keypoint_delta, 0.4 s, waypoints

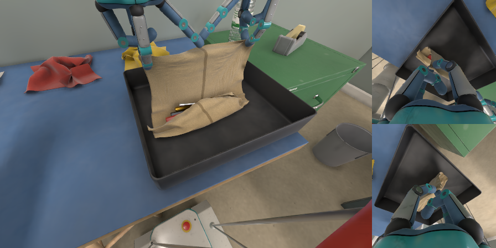R 126 118 322, 0 100 -1, 29 -1 -96, 0, tips 0 -3 121, -17 0 79, 0 10 124, -98 0 107. L -68 120 231, 0 100 -1, -36 1 93, 0, tips 0 6 122, -17 0 79, 0 -8 122, -98 0 106. Base. Head -26 52. Camera 253, 0 78 62, 100 0 0

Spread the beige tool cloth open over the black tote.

R501499498500500500500500500t500503498i500500500m500494497r500500500 L501499498502500495499500504t500497499i500500500m500511493r500500500 B500500500
